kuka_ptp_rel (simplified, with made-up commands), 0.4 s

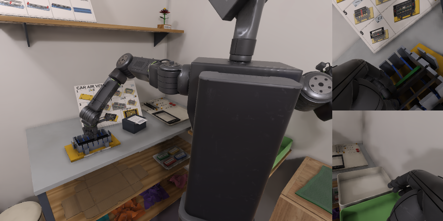R joints -40 67 65 141 106 -72 35, 324 -267 360, -11 51 -85, 98 18 -2, 81, tips 13 -10 103, 18 89 104, 3 90 105, -11 90 102, -24 88 86. L joints 96 52 130 100 -47 -62 -122, 146 643 61, 2 -8 -100, -60 -80 5, 9, tips 13 -29 105, 20 -51 106, 6 -51 106, -8 -34 54, -18 -33 49. Torso joints 787. Base. Camera -505 70 578, 89 24 -40, 28 -96 4

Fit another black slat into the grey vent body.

R: PTP_REL {A1 -0.01, A2 -0.02, A3 -0.03, A4 -0.06, A5 0.00, A6 0.00, A7 -0.07}
L: PTP_REL {A1 2.25, A2 -2.88, A3 -3.90, A4 3.36, A5 0.29, A6 -0.57, A7 1.41}
L: GRIP(11.6)
L: SET_thumb({thumb_x -0.9, thumb_y 1.2, thumb_z -0.7})
